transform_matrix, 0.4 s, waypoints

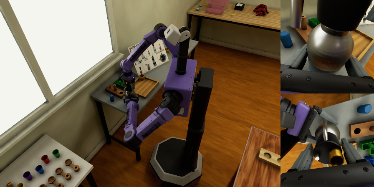R 446 -57 210, 0 0 -100, 94 -35 0, 71. L 446 -54 99, 41 -84 -36, -90 -44 0, 89. Base. Camera -34 1070 1253, 24 -69 -68, -96 -29 -5
right matrix: 0.347 0.938 -0.003 0.446 0.938 -0.347 0.002 -0.057 0.001 -0.004 -1.000 0.210; gripper: 0.071
left matrix: 0.162 -0.896 0.414 0.446 -0.322 -0.445 -0.836 -0.054 0.933 0.002 -0.360 0.099; gripper: 0.089
base: 0.000 0.000 0.000

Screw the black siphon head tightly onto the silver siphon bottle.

right matrix: 0.032 0.999 -0.003 0.446 1.000 -0.032 0.001 -0.057 0.001 -0.003 -1.000 0.246
left matrix: 0.159 -0.896 0.415 0.445 -0.320 -0.444 -0.837 -0.054 0.934 0.000 -0.357 0.100; gripper: 0.081
